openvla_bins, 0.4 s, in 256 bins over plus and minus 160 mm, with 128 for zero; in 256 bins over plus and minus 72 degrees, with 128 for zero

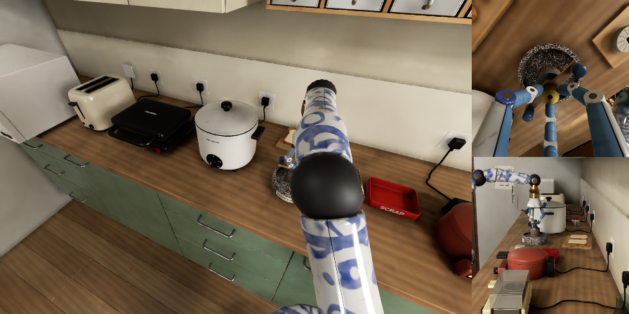R 215 22 706, 0 72 69, -20 68 -71, 28, tips 0 -22 147, 20 12 147, -19 11 147. Base. Camera 629, 0 -73 -69

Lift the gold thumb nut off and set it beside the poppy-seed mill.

128 128 127 128 124 124 15 128 137 123 117 121 121 140 121 121 128 128 128
